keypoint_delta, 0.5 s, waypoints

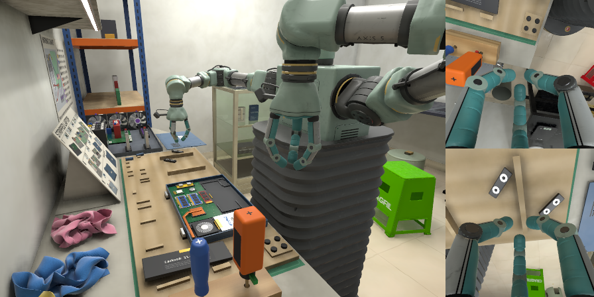R -207 358 1154, 0 100 0, 25 0 97, 23, tips 0 -20 147, 17 9 147, -17 10 147. L 132 190 468, 0 100 0, 39 0 92, 16, tips 0 16 147, 14 -8 147, -14 -8 147. Base. Camera 467, 0 33 94, 100 0 0

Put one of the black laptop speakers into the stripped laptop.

R483504572493501499508500503t500500501i500500500m500500500 L500500499502500506499500497t500500500i500500500m500500500 B500500500
